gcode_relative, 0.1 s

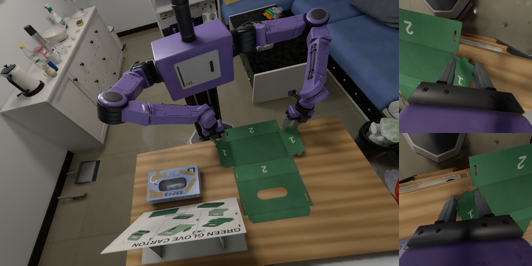R 350 -5 48, 4 20 -98, 15 97 21, 43. L 408 332 48, -4 -20 -98, 15 97 -20, 43. Base. Camera 810 -78 818, -57 -1 -82, 26 95 -20

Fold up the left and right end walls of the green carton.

T1 G91 G1 X5.8 Y8.4 Z7.6 A0.9 B-0.3 C-0.1 S42.1
T2 G91 G1 X2.9 Y-10.3 Z7.0 A-1.2 B0.0 C0.3 S42.2
